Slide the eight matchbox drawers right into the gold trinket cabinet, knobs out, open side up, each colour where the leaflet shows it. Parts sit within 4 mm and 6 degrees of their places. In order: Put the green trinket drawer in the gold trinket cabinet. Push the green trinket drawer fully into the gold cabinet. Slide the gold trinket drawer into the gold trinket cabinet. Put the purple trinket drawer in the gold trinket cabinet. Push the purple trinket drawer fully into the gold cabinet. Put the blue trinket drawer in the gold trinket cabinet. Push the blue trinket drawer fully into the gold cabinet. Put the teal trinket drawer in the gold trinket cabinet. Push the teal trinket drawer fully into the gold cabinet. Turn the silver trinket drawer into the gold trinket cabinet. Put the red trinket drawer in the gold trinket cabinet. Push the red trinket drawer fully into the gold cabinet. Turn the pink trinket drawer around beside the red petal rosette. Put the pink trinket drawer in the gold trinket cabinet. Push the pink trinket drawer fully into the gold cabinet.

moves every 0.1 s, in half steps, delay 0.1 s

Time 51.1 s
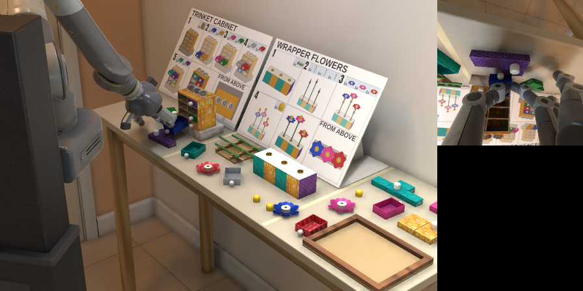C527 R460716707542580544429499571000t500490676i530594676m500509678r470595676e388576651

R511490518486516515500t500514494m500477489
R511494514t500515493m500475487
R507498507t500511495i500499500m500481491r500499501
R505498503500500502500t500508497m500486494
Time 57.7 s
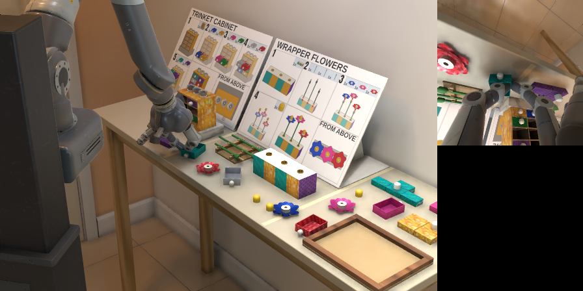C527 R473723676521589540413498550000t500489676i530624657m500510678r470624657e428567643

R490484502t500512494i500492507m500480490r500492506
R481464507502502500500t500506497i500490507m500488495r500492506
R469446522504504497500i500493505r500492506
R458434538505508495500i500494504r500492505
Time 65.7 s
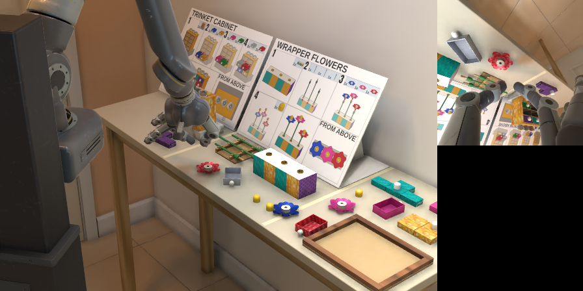C527 R486708649512588546403500525013t500481676i530624657m500517678r470624657e445554619

R546520417496472503500
R547520423496478503500e563526475
R546520437498486502500
R542518462498492500500
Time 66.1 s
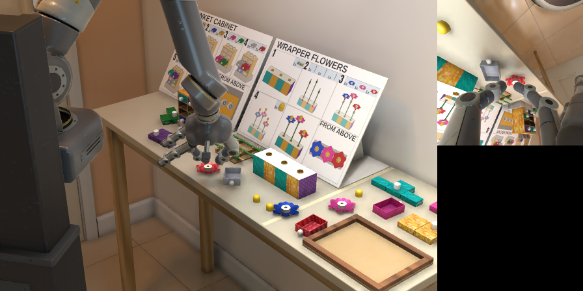C527 R496712632502589546400498509013t500481676i530624657m500517678r470624657e459560614

R534516488498496500500
R520510500
hold
hold
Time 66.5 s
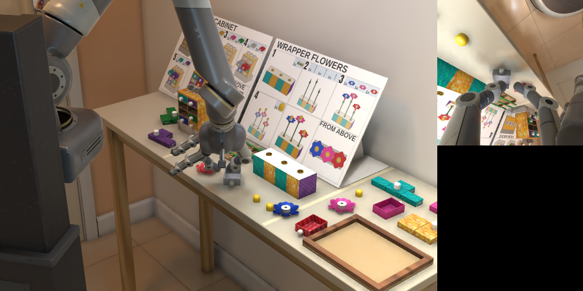C527 R501715631501589545400498507013t500481676i530624657m500517678r470624657e463563615

hold
hold
hold
R500516510
R500532520
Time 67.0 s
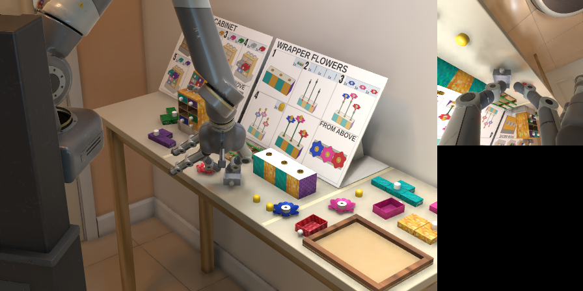C527 R501715631502589545400498507013t500481676i530624657m500517678r470624657e463564616

R500536520
R500528514t500504500m500496500
R501518508m500495500
R501512506t500504500m500495500
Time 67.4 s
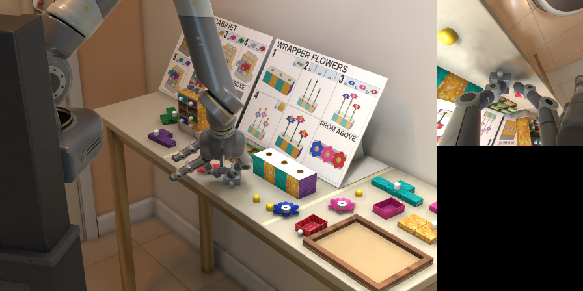C527 R501722635501589545400498507010t500482676i530624657m500515678r470624657e466569619

Rt500504500m500495500
R500502500t500504500m500495500
Rt500504500m500495500
Rt500504501m500500499
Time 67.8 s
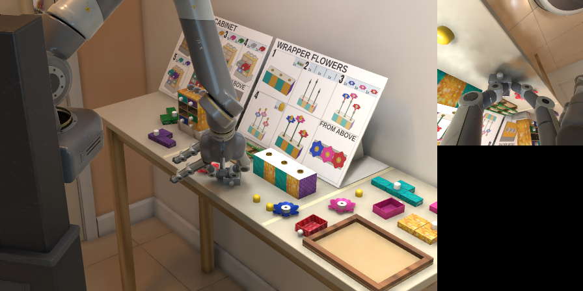C527 R501723636502589545400498507000t500488676i530624657m500510679r470624657e466569619

Rt500504500m500500499
R500500500t500505498i500498502m500488495r500499501
R497486496500502500500t500511494i500493506m500476489r500495504
R495468495t500516491i500493506m500469484r500491507
R485448507502502500500t500511494i500492506m500479490r500492506
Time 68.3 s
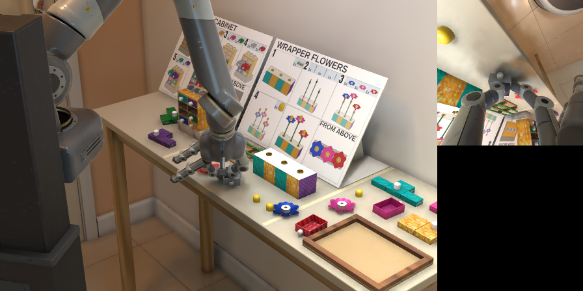C527 R501719635502589545400498508000t500489675i530619661m500508677r470619662e464566618

R474440525502506500500t500506497i500492506m500488495r500492506
R461454545504516499500i500492506r500492505
R452472563508524497500t500509496i500492505m500485493r500492505
R448486574506526497500t500511495i500492505m500482492r500492505
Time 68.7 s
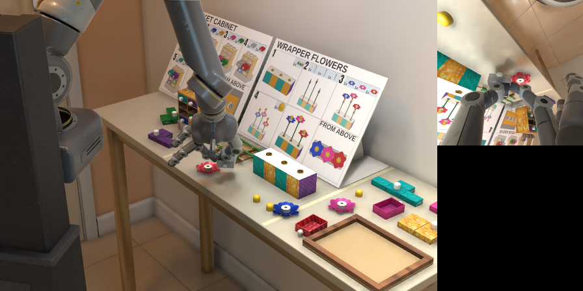C527 R494710642507588547401499517000t500488675i530611668m500508678r470610668e453557616

R443490581504524497500t500513494i500492505m500480490r500492505
R440490584502522498500t500515493i500492505m500477489r500492505
R440490584500522498500t500516492i500493504m500475487r500492504
R440492584500524500500t500517491i500496502m500474486
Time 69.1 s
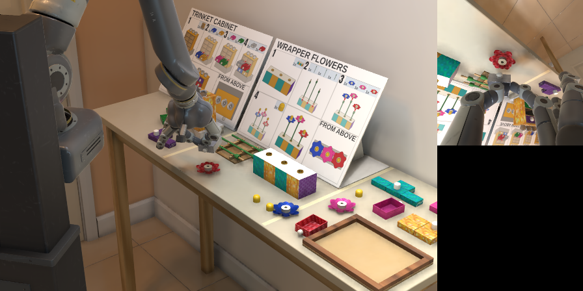C527 R480707662518587546407500536000t500489675i530600674m500507678r470600674e438553623

R442490585500524500500i500498501r500496502
R442490585500522500500i500498501r500497501
R442490583502522500500
R447492578504524497500e413510536
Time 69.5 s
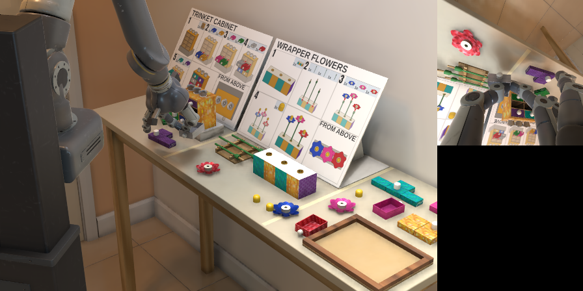C527 R467705680526587543415500553000t500489675i530598675m500507678r470595676e421553630

R452494572508526497500e415516533
R455496569511520494500e413522534
R458498570510512490500e409530534
R470502560512506488500e420534532
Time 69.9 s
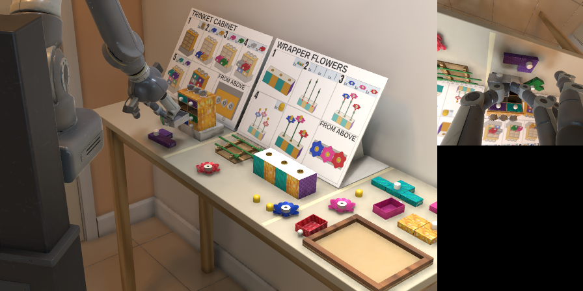C527 R457704696536583544424499565000t500489675i530597676m500507678r470594676e402558637

R484504546512504490500e438534527
R494504525509502492500e463524519
Re485510509
Rt500514493i500499500m500479489r500499500
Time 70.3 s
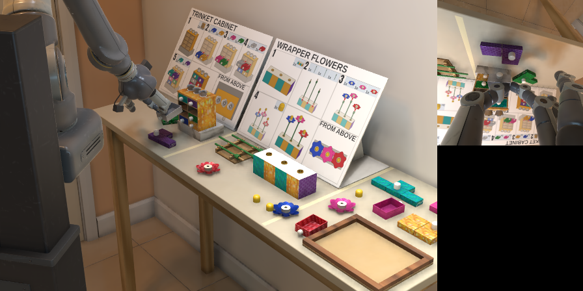C527 R455705703541578548425499566000t500489675i530597676m500507678r470594676e393563641

Rt500508496i500498500m500487494r500499501
Rt500507497m500489495
R505500505i500498501
R512498512
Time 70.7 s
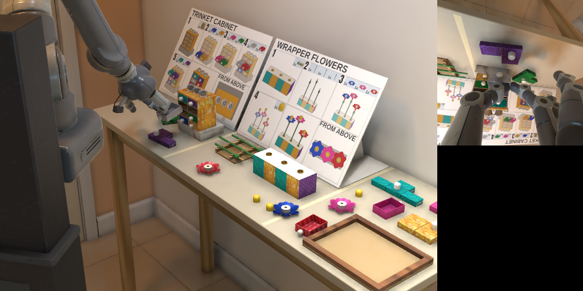C527 R455705703541578548425499566000t500488675i530595676m500508678r470594677e394563641

R517498513
R514500510
R511500506
R507502503
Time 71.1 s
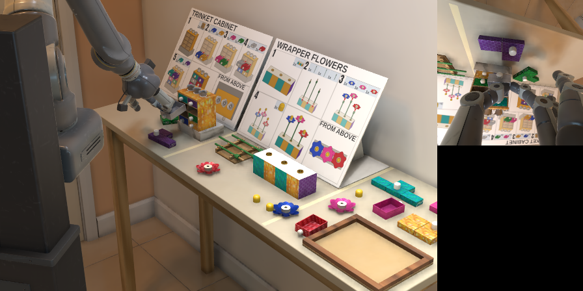C527 R458705705541578548425499566000t500488675i530594677m500508678r470594677e396563642

R506504501
R506504499498502502500
R507498505492506510500
R508492513484512515500
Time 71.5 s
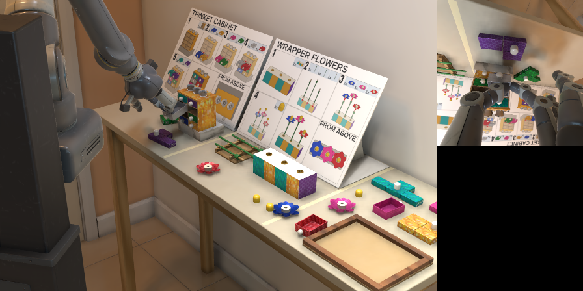C527 R459706706539580545426498567000t500488675i530594677m500508678r470594677e398563642

R512488520483518519500t500509496i500501499m500487494r500501499
R514488522485520519500t500511495m500484493
R513490516488512512500t500513494m500481491
R510494510495504505500t500511495m500484493
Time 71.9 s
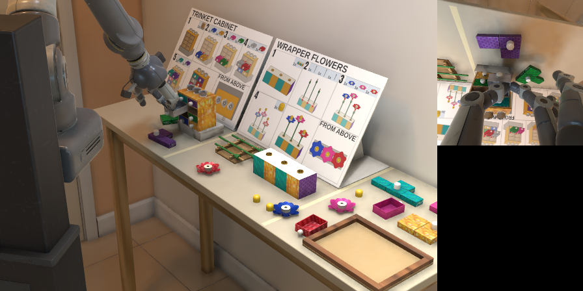C527 R461704709534588532434498575000t500488675i530595676m500508678r470594676e402563642

R507498505t500508496i500499501m500489495r500499500
R505500503
R503498504t500508497i500499500
Rr500501500
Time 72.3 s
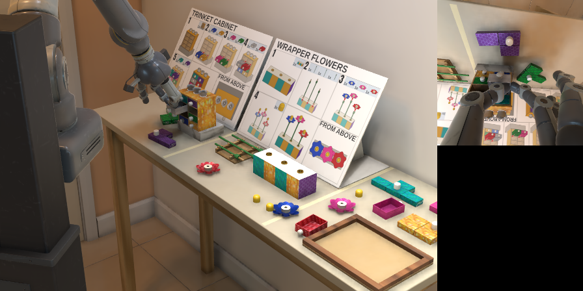C527 R463703711534589531435498576000t500489675i530594677m500508678r470593676e403563642

hold
R500500500
Rt500507497i500501500m500490496
Rt500503498m500495498
R500498500t500499500i500499500m500501500
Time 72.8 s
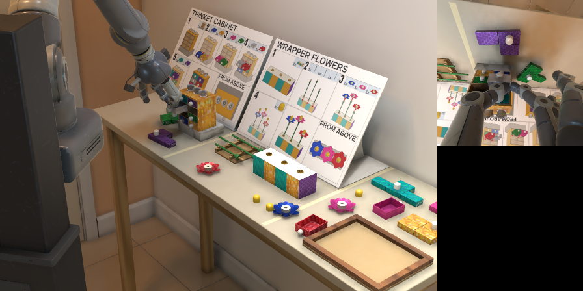C527 R463703711534589531435498576000t500488675i530594676m500508678r470594676e403563642

Rt500498500i500499500m500502500
R500496500t500497500m500503500
Rt500496500m500504500
R500496498t500494500i500512495m500507500r500511494
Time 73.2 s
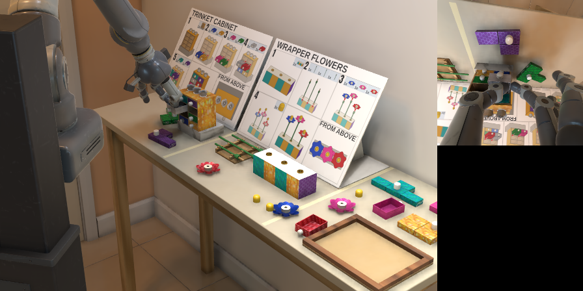C527 R463703711534589531435498576003t500485675i530593676m500512678r470594676e403562642

R497496496t500496500i500517491r500519489
R495492493t500497500i500520489r500520488
R490486490i500518488r500518488
R486478488i500514490r500512491
